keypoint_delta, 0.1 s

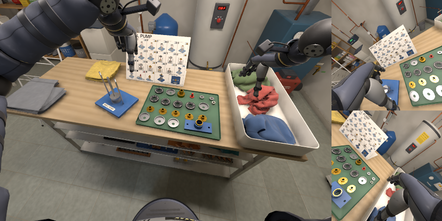R 313 307 397, 0 100 0, -3 0 100, 96, tips 15 -12 123, 21 106 124, 4 106 125, -13 107 122, -28 104 102. L -114 238 443, 0 100 0, 3 0 -100, 72, tips 15 12 123, 15 -106 124, 6 -44 75, -10 -40 67, -22 -39 60. Base. Head -2 50. Camera 581, 0 76 65, 100 0 0

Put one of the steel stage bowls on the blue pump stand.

R501500500499501499499501499 L501500500500500505500500496t500500500i500500500m500500501r500499500l500499501 B509500439
